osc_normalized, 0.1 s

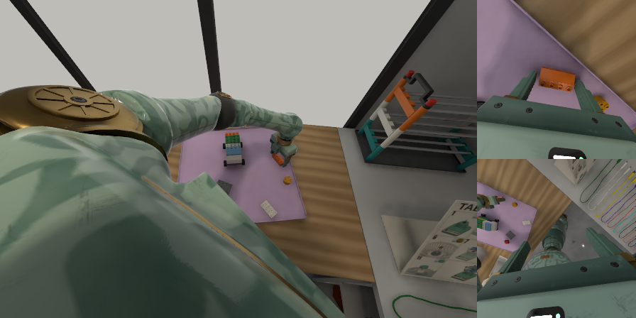R 391 -130 521, 0 0 -100, 0 -100 0, 110. L 527 260 24, 0 0 -100, -20 -98 0, 75. Base. Head 47 56. Camera 89 52 685, 38 41 -83, 73 -68 0

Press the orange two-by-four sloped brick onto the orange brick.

[0.000, 0.000, 0.000, 0.000, 0.000, 0.000, -1.00, 0.000, 0.000, 0.000, 0.000, 0.000, 0.000, -0.37, 0.000, 0.000, 0.000, 0.000, 0.000]
